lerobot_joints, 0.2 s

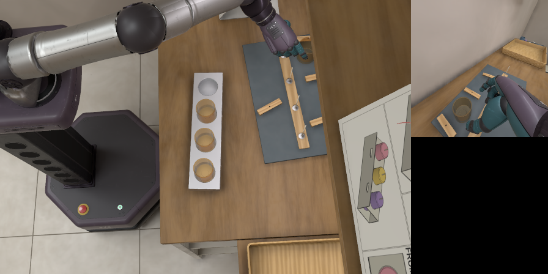R joints 3 69 42 68 81 -62 -31, 758 122 917, 46 17 -87, 35 -94 0, 50, tips 15 2 125, 15 91 125, 6 44 74, -10 40 66, -21 39 60. Torso joints 726. Base. Camera 557 -516 2010, -6 33 -94, 100 -5 -8
{"j1.pos": 3.2, "j2.pos": 68.9, "j3.pos": 42.3, "j4.pos": 67.6, "j5.pos": 80.8, "j6.pos": -62.2, "j7.pos": -30.6, "grip.pos": 52, "thumb_x.pos": 15.4, "thumb_y.pos": 2.1, "thumb_z.pos": 124.8, "index_x.pos": 15.2, "index_y.pos": 91.1, "index_z.pos": 125.4, "middle_x.pos": 6.4, "middle_y.pos": 43.5, "middle_z.pos": 73.9, "ring_x.pos": -9.7, "ring_y.pos": 40.2, "ring_z.pos": 66.0, "little_x.pos": -21.4, "little_y.pos": 38.7, "little_z.pos": 59.8, "t1.pos": 726.0, "forward.pos": 0.0, "left.pos": 0.0, "turn_left.pos": 0.0}

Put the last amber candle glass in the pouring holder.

{"j1.pos": 2.0, "j2.pos": 70.6, "j3.pos": 42.0, "j4.pos": 64.4, "j5.pos": 80.7, "j6.pos": -61.9, "j7.pos": -31.6, "grip.pos": 53, "thumb_x.pos": 15.6, "thumb_y.pos": 2.7, "thumb_z.pos": 124.8, "index_x.pos": 15.2, "index_y.pos": 91.3, "index_z.pos": 125.4, "middle_x.pos": 6.4, "middle_y.pos": 43.5, "middle_z.pos": 74.0, "ring_x.pos": -9.8, "ring_y.pos": 40.0, "ring_z.pos": 65.4, "little_x.pos": -21.2, "little_y.pos": 38.7, "little_z.pos": 59.9, "t1.pos": 726.0, "forward.pos": -0.1, "left.pos": -0.2, "turn_left.pos": 0.0}
